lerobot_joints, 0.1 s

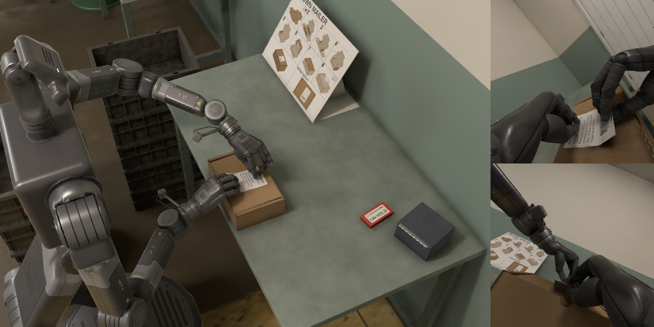R joints -1 13 -47 99 -101 -37 116, 435 3 95, 85 29 -44, 47 -4 88, 0, tips 15 42 124, 21 53 125, 4 55 124, -12 53 121, -27 52 109. L joints 57 33 -78 79 -55 27 111, 515 -1 96, 16 -48 -87, -27 82 -50, 0, tips 15 -42 124, 21 -51 126, 4 -50 125, -12 -51 122, -28 -90 109. Torso joints 354. Base. Camera 71 -1004 1415, 25 60 -76, 91 -41 -3
{"right_j1.pos": -0.9, "right_j2.pos": 13.3, "right_j3.pos": -46.8, "right_j4.pos": 99.4, "right_j5.pos": -101.5, "right_j6.pos": -37.1, "right_j7.pos": 116.1, "right_grip.pos": 0, "right_thumb_x.pos": 15.1, "right_thumb_y.pos": 42.2, "right_thumb_z.pos": 123.7, "right_index_x.pos": 20.8, "right_index_y.pos": 52.9, "right_index_z.pos": 125.3, "right_middle_x.pos": 3.8, "right_middle_y.pos": 55.5, "right_middle_z.pos": 123.9, "right_ring_x.pos": -12.0, "right_ring_y.pos": 52.7, "right_ring_z.pos": 121.0, "right_little_x.pos": -27.4, "right_little_y.pos": 51.8, "right_little_z.pos": 109.3, "left_j1.pos": 56.9, "left_j2.pos": 32.6, "left_j3.pos": -77.6, "left_j4.pos": 79.4, "left_j5.pos": -55.4, "left_j6.pos": 26.9, "left_j7.pos": 111.4, "left_grip.pos": 0, "left_thumb_x.pos": 14.8, "left_thumb_y.pos": -42.2, "left_thumb_z.pos": 123.9, "left_index_x.pos": 21.4, "left_index_y.pos": -51.4, "left_index_z.pos": 125.9, "left_middle_x.pos": 4.0, "left_middle_y.pos": -49.7, "left_middle_z.pos": 124.8, "left_ring_x.pos": -12.0, "left_ring_y.pos": -51.1, "left_ring_z.pos": 121.6, "left_little_x.pos": -27.7, "left_little_y.pos": -90.2, "left_little_z.pos": 108.9, "t1.pos": 354.0, "forward.pos": 0.0, "left.pos": 0.0, "turn_left.pos": 0.0}

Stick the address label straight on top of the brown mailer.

{"right_j1.pos": -0.9, "right_j2.pos": 13.3, "right_j3.pos": -46.8, "right_j4.pos": 99.4, "right_j5.pos": -101.4, "right_j6.pos": -37.1, "right_j7.pos": 116.2, "right_grip.pos": 0, "right_thumb_x.pos": 16.2, "right_thumb_y.pos": 48.8, "right_thumb_z.pos": 121.6, "right_index_x.pos": 20.5, "right_index_y.pos": 45.7, "right_index_z.pos": 123.0, "right_middle_x.pos": 3.9, "right_middle_y.pos": 53.8, "right_middle_z.pos": 123.4, "right_ring_x.pos": -13.0, "right_ring_y.pos": 52.7, "right_ring_z.pos": 121.0, "right_little_x.pos": -27.4, "right_little_y.pos": 51.8, "right_little_z.pos": 109.3, "left_j1.pos": 56.3, "left_j2.pos": 32.1, "left_j3.pos": -77.9, "left_j4.pos": 78.7, "left_j5.pos": -55.6, "left_j6.pos": 26.7, "left_j7.pos": 110.7, "left_grip.pos": 0, "left_thumb_x.pos": 15.8, "left_thumb_y.pos": -47.2, "left_thumb_z.pos": 121.9, "left_index_x.pos": 20.6, "left_index_y.pos": -48.2, "left_index_z.pos": 124.5, "left_middle_x.pos": 4.1, "left_middle_y.pos": -48.9, "left_middle_z.pos": 124.4, "left_ring_x.pos": -12.1, "left_ring_y.pos": -51.3, "left_ring_z.pos": 121.6, "left_little_x.pos": -27.4, "left_little_y.pos": -89.9, "left_little_z.pos": 108.9, "t1.pos": 353.9, "forward.pos": 0.0, "left.pos": 0.0, "turn_left.pos": 0.0}
